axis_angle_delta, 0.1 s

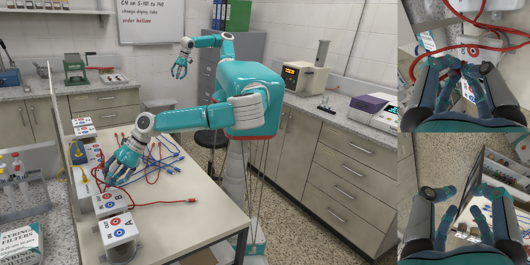R 331 -443 245, 29 0 -96, 1 100 0, 34, tips 0 -24 124, 24 0 123, 0 24 123, -24 0 123. L 554 538 155, 56 25 -79, -28 -84 -46, 3, tips 0 2 119, 14 0 120, 0 -14 121, -6 0 121. Base. Camera 366 1202 649, -10 -89 -44, -99 10 4

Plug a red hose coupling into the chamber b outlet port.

right position: -0.1 0.0 0.0; gripper: 3.4; index: 0.0 0.0 0.0; middle: 0.0 0.0 0.0; ring: 0.0 0.0 0.0
left position: 0.3 0.1 -0.4; rotation: 0.22 -0.97 -0.13 0.1; gripper: 0.0; thumb: 0.0 -2.0 -1.6; index: -3.0 0.0 -2.4; middle: 0.0 3.1 -2.5; ring: 3.2 0.0 -3.1
base: 0.0 0.0 0.0
